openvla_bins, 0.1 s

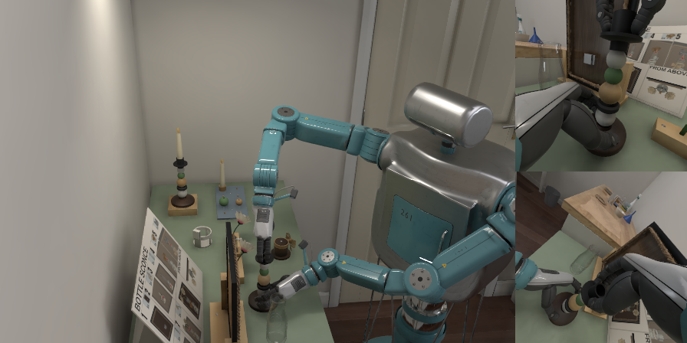R 20 234 1410, -2 87 49, -14 48 -86, 24, tips 14 26 124, 24 66 125, 6 66 125. L 19 370 1483, -74 40 54, 45 -31 84, 54, tips 16 -12 124, 21 -81 125, 4 -81 125. Base. Camera 1068, 2 -88 -48

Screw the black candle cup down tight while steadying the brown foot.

128 128 128 127 154 142 55 129 129 127 128 127 128 128 128 128 128 128 128 128 128 128 104 128 128 128 128 128 128 127 129 128 128 128 128
